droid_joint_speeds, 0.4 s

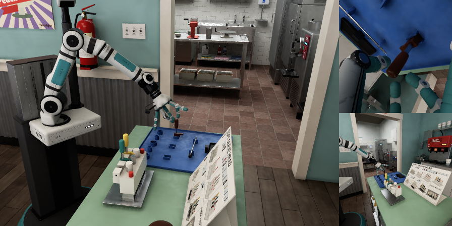R joints -51 17 110 -49 23 -22, 517 441 117, 59 25 -77, -40 92 0, 34, tips 0 -25 146, 113 -37 129, 15 20 146, -15 20 147, -110 -36 132. Torso joints 553. Camera 1489 -605 756, -64 66 -39, 72 70 1

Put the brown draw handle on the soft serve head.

[0.02, 0.08, -0.04, -0.06, -0.05, 0.06, 0.78, 0.000, 0.000, 0.000, 0.000, 0.000, 0.000, 0.000, 0.000, 0.000, 0.000, 0.000, 0.000, 0.000, 0.000, 0.000, 0.000]
